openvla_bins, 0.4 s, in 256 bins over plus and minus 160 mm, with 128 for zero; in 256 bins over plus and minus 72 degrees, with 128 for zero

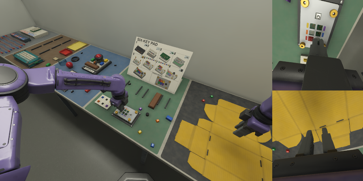R 446 175 492, 0 66 75, -66 56 -50, 24. L -88 105 672, 0 66 75, -52 64 -56, 3. Base. Camera 637, 0 -66 -75

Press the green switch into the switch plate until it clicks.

128 128 128 128 128 128 65 128 133 134 128 128 128 0 128 128 128
